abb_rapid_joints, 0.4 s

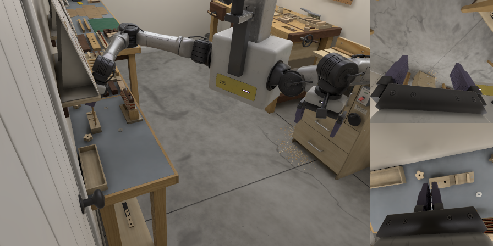R joints 108 64 -109 103 -109 73 -113, 574 -422 157, 43 -20 -88, -43 -90 0, 7. L joints 10 114 12 123 122 -94 35, 323 410 316, 0 0 -100, 0 -100 0, 94. Torso joints 358. Base. Camera 1080 531 784, -62 -52 -59, -65 76 2
T_ROB_R: MoveAbsJ [107.7,64.4,-109.4,103.2,-109.1,72.9,-112.5], vmax, fine, tool0;
T_ROB_R: g_MoveTo 6.6;
T_ROB_L: MoveAbsJ [10.2,114.1,11.7,123.3,122.2,-94.4,35.0], vmax, fine, tool0;
T_ROB_L: g_MoveTo 94.0;
Set_torso [358.1];
Set_base [0.0,0.0,0.0];

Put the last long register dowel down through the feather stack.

T_ROB_R: MoveAbsJ [113.6,70.5,-106.3,116.1,-106.7,82.5,-108.8], vmax, fine, tool0;
T_ROB_R: g_MoveTo 0.0;
Set_base [0.1,0.0,0.0];
